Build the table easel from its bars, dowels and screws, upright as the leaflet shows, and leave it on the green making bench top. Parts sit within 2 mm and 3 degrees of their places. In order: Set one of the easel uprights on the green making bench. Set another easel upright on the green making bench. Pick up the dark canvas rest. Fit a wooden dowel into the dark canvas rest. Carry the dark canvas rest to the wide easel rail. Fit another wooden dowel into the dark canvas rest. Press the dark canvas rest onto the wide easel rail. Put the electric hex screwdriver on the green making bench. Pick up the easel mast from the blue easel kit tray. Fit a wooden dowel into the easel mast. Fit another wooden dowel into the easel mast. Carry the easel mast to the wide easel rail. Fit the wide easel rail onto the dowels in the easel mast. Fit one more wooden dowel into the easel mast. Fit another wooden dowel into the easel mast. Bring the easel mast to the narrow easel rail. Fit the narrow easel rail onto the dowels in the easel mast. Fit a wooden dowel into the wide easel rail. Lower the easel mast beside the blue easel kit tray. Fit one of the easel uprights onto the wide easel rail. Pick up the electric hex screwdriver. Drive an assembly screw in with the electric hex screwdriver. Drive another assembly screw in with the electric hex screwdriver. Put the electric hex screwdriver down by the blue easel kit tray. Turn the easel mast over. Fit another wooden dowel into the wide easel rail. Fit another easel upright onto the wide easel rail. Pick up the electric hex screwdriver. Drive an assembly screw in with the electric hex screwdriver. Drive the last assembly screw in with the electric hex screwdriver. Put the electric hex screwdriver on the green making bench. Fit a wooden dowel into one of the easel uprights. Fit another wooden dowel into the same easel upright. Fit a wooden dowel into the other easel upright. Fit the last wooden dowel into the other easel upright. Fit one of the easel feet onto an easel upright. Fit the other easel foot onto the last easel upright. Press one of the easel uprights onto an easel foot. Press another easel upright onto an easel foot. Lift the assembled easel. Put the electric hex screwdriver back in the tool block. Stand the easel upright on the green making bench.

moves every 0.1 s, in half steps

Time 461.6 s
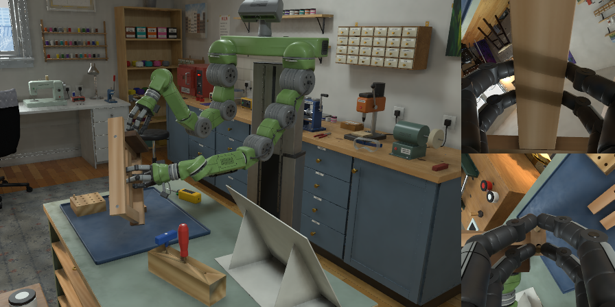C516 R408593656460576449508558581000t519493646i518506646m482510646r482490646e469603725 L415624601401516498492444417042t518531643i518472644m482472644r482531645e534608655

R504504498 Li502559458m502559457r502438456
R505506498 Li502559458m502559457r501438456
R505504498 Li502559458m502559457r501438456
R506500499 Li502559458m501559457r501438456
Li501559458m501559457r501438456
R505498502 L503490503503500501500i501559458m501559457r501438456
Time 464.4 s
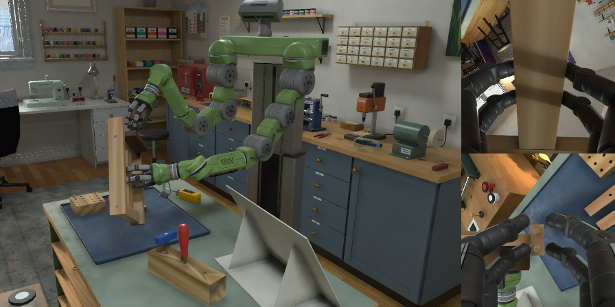C516 R406587661460577450507557582016t519484647i518516647m482516646r482484646e467600725 L415624601401516498492445417042t518531643i518472644m482472644r482530645e534608655

R458494525511498504500 Li501559458m501559457r501438456
R439520516516496506500 Li501559458m501559457r501438456
R425542509519494509500 Li501559458m501559457r501438456
R417556506523492512500 Li501559458m501559457r501438456
R417560504523492512500 Li501559458m501559457r501438456
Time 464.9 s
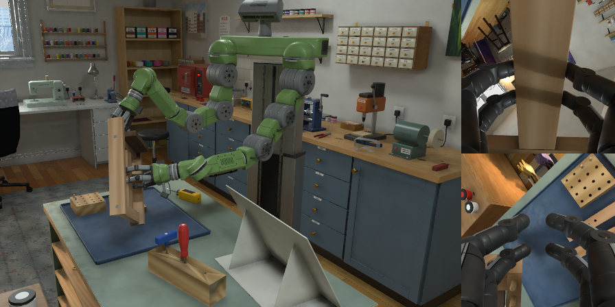C516 R387597664458582461500543590016t519484647i518516647m482516646r482484646e460598724 L415624601401516498492445417042t518531643i518472644m482472644r482530645e534608655

R417558504523494512500
R417558504522494510500
R415558505524492509500
R417560504524492509500
R417560504524492509500
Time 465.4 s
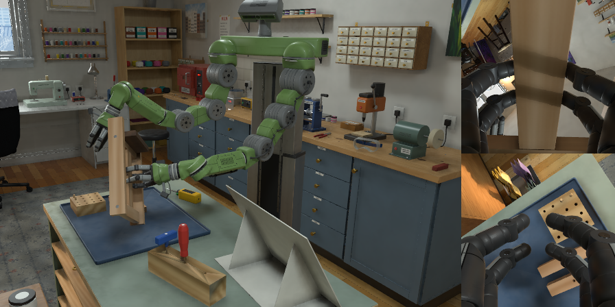C516 R363614664455586476491522597016t519484647i518516647m482516646r482484646e450595720 L415624601401516498492445417042t518531643i518472644m482472644r482530645e534608655

R417558504523492507500
R418556503521492508500
R423554503521492508500
R435544502518494507500
R457528501512496508500
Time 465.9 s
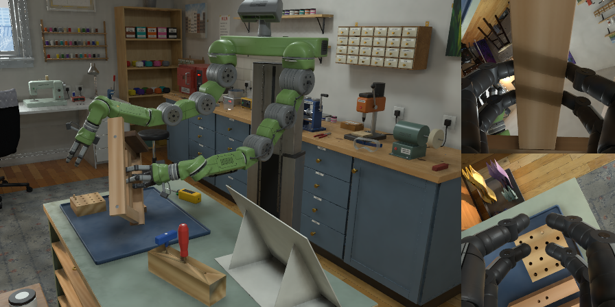C516 R342629665452587490484502599016t519484647i518516647m482516646r482484646e437586714 L414624601401516498492445417042t518531643i518472644m482472644r482530645e534608655

R479514503507496506500
R495504502502498504500
hold
hold
hold
